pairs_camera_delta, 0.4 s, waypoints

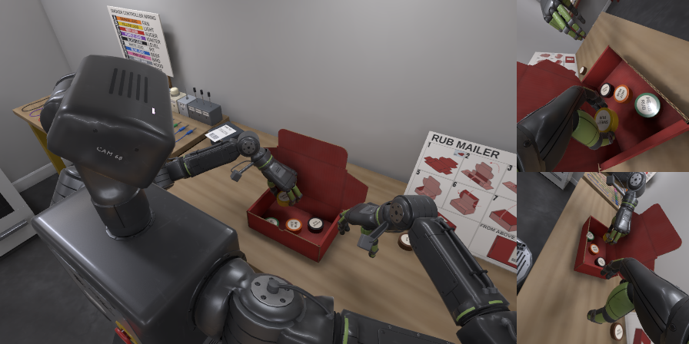R 248 171 786, 15 72 67, -55 -51 67, 75, tips 15 2 125, 24 92 125, 6 92 126, -10 40 66, -21 40 59. L 85 83 1018, 19 62 76, -81 -34 48, 45, tips 14 -15 124, 24 -74 125, 6 -76 125, -10 -43 55, -22 -42 51. Base. Camera 797, -6 -77 -64

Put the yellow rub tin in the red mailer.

R: position x=-1 y=-1 z=+0 rotation rx=+0.0 ry=+0.0 rz=-0.1 thumb thumb_x=+0 thumb_y=+0 thumb_z=+0 index index_x=+0 index_y=+1 index_z=+0 ring ring_x=+0 ring_y=+0 ring_z=+0 little little_x=+0 little_y=+0 little_z=+0 | L: position x=+2 y=+44 z=+38 rotation rx=+0.0 ry=+0.2 rz=-0.3 grip=-15 thumb thumb_x=+1 thumb_y=-18 thumb_z=-3 index index_x=-1 index_y=+9 index_z=-2 middle middle_x=+0 middle_y=+10 middle_z=-3 ring ring_x=+0 ring_y=+1 ring_z=+0 little little_x=+0 little_y=+0 little_z=+0 | base forward=+0 left=+0 turn_left=+0.0
